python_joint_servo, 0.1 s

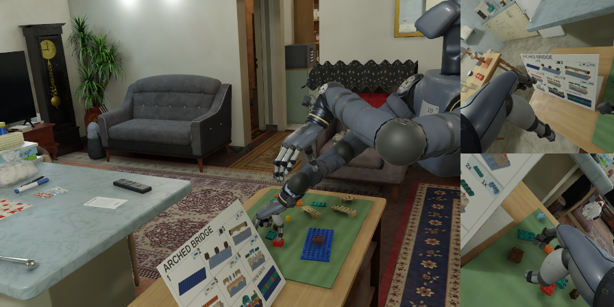R joints 46 16 -67 81 11 -75 71, 613 -51 90, 2 0 -100, 99 -17 2, 53, tips 15 13 124, 24 80 126, 6 81 125, -10 41 66, -21 39 60. L joints 95 41 -81 118 61 -105 95, 532 161 395, 0 0 -100, -91 -42 0, 96, tips 15 12 123, 21 -106 124, 4 -106 125, -13 -107 122, -28 -104 102. Torso joints 728. Base. Camera 628 1285 792, 7 -96 -29, -100 -5 -6
right.servo_j([0.806, 0.281, -1.176, 1.421, 0.198, -1.314, 1.242])
right.gripper.move(0.053)
right.move_thumb(0.015, 0.013, 0.124)
right.move_index(0.024, 0.080, 0.126)
right.move_middle(0.006, 0.081, 0.125)
right.move_ring(-0.010, 0.041, 0.066)
right.move_little(-0.021, 0.039, 0.060)
left.servo_j([1.654, 0.714, -1.418, 2.064, 1.061, -1.827, 1.666])
left.gripper.move(0.096)
left.move_thumb(0.015, 0.012, 0.123)
left.move_index(0.021, -0.106, 0.124)
left.move_middle(0.004, -0.106, 0.125)
left.move_ring(-0.013, -0.107, 0.122)
left.move_little(-0.028, -0.104, 0.102)
torso.move(0.728)
base.move(0.000, 0.000, 0.000)

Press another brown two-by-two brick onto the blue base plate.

right.servo_j([0.791, 0.232, -1.203, 1.305, 0.150, -1.183, 1.222])
right.move_ring(-0.010, 0.041, 0.065)
left.servo_j([1.655, 0.713, -1.418, 2.064, 1.061, -1.828, 1.668])
